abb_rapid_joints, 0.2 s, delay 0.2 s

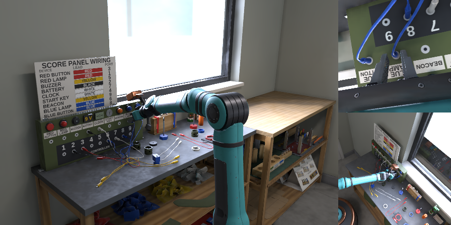R joints 8 2 104 38 22 -45, 850 -59 1000, 83 12 -54, -14 99 0, 25. Camera -524 739 1508, 76 -58 -28, -61 -80 1
MoveAbsJ [8.1,2.1,104.0,38.4,22.1,-45.4], vmax, fine, tool0;
g_MoveTo 24.6;

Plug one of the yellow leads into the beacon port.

MoveAbsJ [6.0,-3.5,107.0,4.8,25.5,-6.0], vmax, fine, tool0;
